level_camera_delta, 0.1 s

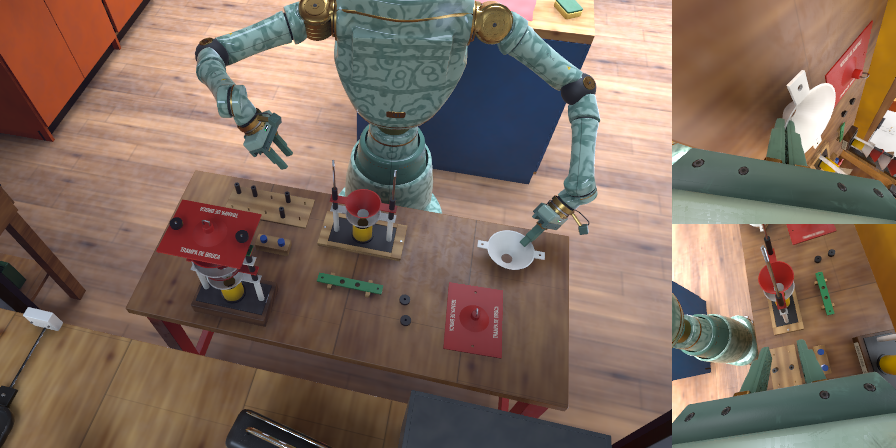R -164 1064 945, 52 85 -13, -24 0 -97, 36. L 508 1322 839, -59 73 -35, -62 -69 -38, 1. Base. Camera 1365, -2 82 57, 100 3 0

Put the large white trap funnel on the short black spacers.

L500501501500500500499 B500500500
